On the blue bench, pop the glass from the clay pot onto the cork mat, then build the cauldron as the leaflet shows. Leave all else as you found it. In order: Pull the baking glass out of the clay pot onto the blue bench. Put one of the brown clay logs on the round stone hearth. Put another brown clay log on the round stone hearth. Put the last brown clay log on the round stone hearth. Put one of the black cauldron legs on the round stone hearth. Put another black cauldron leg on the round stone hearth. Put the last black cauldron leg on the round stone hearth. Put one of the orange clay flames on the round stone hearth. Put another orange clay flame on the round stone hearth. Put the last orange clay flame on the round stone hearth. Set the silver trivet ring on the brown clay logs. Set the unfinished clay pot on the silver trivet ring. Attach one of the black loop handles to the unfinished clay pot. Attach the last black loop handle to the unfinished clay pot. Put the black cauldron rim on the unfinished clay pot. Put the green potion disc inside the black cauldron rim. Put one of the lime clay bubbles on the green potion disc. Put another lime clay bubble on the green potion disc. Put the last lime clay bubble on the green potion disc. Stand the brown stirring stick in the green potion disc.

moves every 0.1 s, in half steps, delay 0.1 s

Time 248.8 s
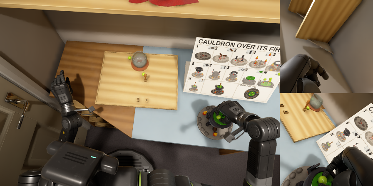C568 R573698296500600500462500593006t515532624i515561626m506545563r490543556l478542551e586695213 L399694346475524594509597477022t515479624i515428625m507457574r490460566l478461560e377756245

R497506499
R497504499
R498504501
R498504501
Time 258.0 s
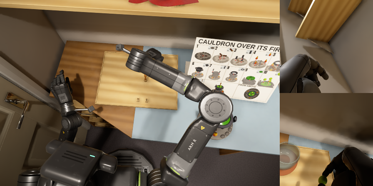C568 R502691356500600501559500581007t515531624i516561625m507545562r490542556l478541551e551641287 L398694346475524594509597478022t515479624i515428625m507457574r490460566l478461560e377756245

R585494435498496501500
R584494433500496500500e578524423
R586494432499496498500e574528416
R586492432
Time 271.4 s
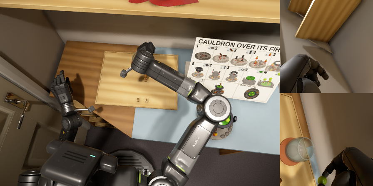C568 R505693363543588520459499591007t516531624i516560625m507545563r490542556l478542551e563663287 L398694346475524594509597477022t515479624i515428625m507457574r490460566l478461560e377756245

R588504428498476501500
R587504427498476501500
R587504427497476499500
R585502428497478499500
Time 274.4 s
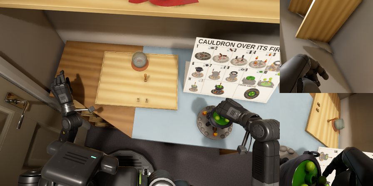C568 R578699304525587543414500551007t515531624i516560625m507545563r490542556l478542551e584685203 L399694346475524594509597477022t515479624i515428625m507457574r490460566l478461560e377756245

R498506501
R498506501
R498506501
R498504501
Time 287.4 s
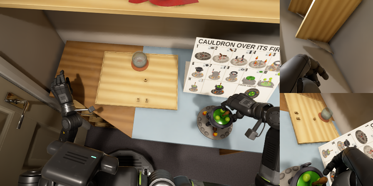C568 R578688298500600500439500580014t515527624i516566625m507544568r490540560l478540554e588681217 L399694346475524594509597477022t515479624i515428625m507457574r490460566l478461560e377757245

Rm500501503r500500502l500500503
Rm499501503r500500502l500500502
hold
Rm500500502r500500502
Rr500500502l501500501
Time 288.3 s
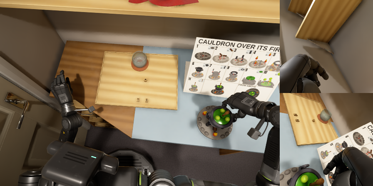C568 R578682297500600500439500580014t515526624i516567625m506544574r490540566l479539560e588680220 L399694346475524594509597477022t515479624i515428625m507457574r490460566l478461560e377757245

R490458427
R489462409e497518467
R490466411e495522471
R490472423e495514471
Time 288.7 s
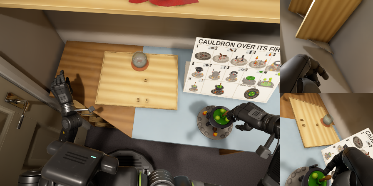C568 R577674282500600500440500580014t515526624i516567625m506544574r490540566l479539560e588682215 L399694346475524594509597478022t515479624i515428625m507457574r490460566l478461560e377756245

R490480439e493502467 Le501498495
R491486457e493494467 Le502500499
R495492475e494494478
R497494490
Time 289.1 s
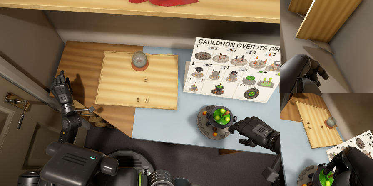C568 R575671270500600500440500580014t515526624i516567625m506544574r490540566l479539560e586683208 L399694346475524594509597478022t515479624i515428625m507457574r490460566l478461560e377756245

hold
hold
hold
hold
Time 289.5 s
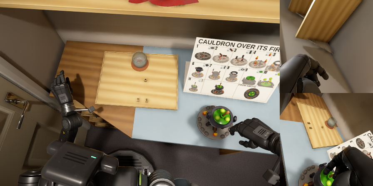C568 R575671270500600500440500580014t515526624i516567625m506544574r490540566l479539560e586683207 L399694346475524594509597477022t515479624i515428625m507457574r490460566l478461560e377757245

hold
hold
hold
hold
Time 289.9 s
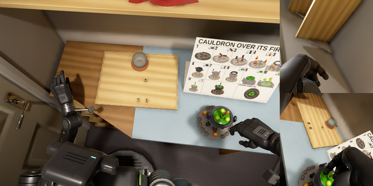C568 R575671270500600500439500580014t515526624i516567625m506544574r490540566l479539560e586683207 L399694346475524594509597477022t515479624i515428625m507457574r490460566l478461560e377757245

hold
hold
hold
hold
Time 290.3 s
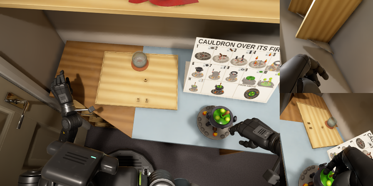C568 R575671270500600500439500580014t515526624i516567625m506544574r490540566l479539560e586683207 L399694346475524594509597477022t515479624i515428625m507457574r490460566l478461560e377757245

done
